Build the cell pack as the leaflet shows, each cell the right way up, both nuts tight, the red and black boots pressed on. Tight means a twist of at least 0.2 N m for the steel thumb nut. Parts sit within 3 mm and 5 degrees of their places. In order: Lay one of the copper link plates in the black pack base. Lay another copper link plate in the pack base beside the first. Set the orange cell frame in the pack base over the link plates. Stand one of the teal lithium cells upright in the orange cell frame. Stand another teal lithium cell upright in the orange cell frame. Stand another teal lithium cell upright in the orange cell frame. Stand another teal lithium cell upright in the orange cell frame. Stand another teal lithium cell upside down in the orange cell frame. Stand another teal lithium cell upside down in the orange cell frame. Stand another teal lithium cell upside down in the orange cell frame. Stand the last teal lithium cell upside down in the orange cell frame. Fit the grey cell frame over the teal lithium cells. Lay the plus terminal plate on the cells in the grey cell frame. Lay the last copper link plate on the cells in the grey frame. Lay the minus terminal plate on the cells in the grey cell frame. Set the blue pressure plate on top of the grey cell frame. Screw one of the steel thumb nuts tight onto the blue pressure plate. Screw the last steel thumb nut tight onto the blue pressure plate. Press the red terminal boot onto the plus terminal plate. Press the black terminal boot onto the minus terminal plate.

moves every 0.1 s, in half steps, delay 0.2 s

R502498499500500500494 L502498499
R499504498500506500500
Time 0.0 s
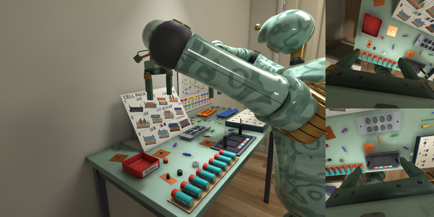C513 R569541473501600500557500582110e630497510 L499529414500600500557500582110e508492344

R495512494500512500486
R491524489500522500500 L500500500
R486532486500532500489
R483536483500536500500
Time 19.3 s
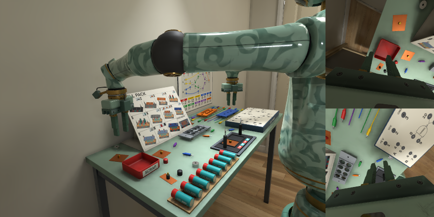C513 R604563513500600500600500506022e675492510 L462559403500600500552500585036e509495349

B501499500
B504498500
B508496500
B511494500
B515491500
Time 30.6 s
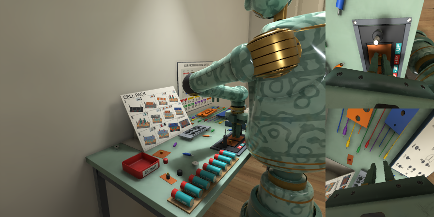C513 R589563544500600500600500506022e660492541 L593595467499600500555501416011e534520431

L500504500
L500502500
L500498500500500500500
hold
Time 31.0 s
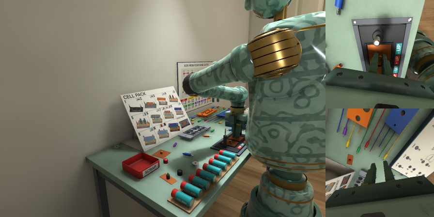C513 R589563544500600500600500506022e660492541 L593595467499600500555501416011e534521431

hold
hold
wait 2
L502500499502500499511
hold
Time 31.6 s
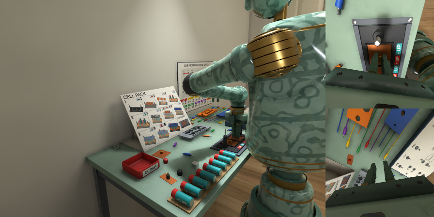C513 R589563544500600500600500506022e660492541 L593595467499600500555501416011e534520431

L500498497
R500500503500506500500 L499482498
R501502507502516499504 L499460498500500497500
R502502512503524500500 L489444493
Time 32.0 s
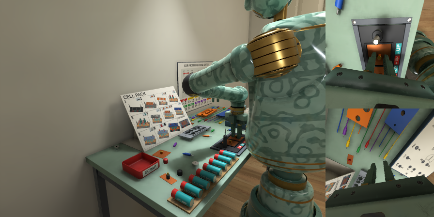C513 R589563544500600500600500506022e660492541 L593595466499600501555501416022e533521431

R500504516503532500503 L475436482
R499504517503536500500 L452446467
R500504518504538499503 L430462457
R500504518504538499500 L415476449
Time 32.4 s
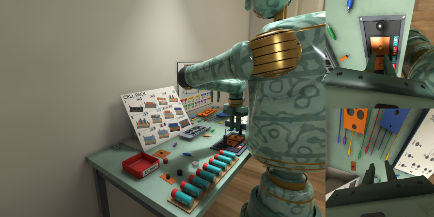C513 R589564547501600502599500486029e660492541 L589583464501600501555500416022e529513430

R500506518504538499503 L411482444e427484426
R500506518504540499500 L410484443e429488416
R500504518504540499500 L408484444e435486411
R500504518503538500500 L407484442e440484404
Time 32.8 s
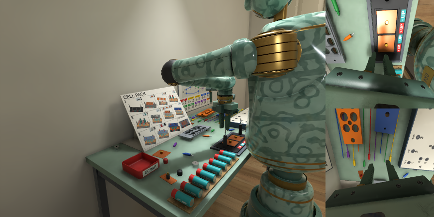C513 R589565552502600504591500458035e658493541 L571578454501600501555500416022e513507417

R500504518504538502505 L410484443e449484399
R503504519506538500500 L410484443e458484394
R501504517506538500503 L410484443e465486391
R500506518504538502500 L410486443
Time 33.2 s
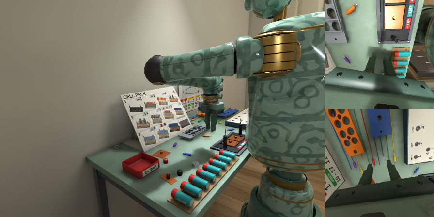C513 R589567556504600506575501434040e657494542 L552574442501600501555500416022e500504397

R500506518504538502503 L408486444
R501504520506538500500 L408484444
R501504520506538500503 L410484443
R500504518506538500500 L410482443
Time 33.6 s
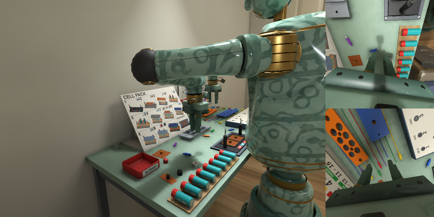C513 R589568560505600508553504415046e655494542 L532571430501600501555500416022e494501373

R501504517505538503503 L410484445
R503506519505538503500 L410484445
R501506520507538502500 L411484444
R500504518507538502500 L415484446
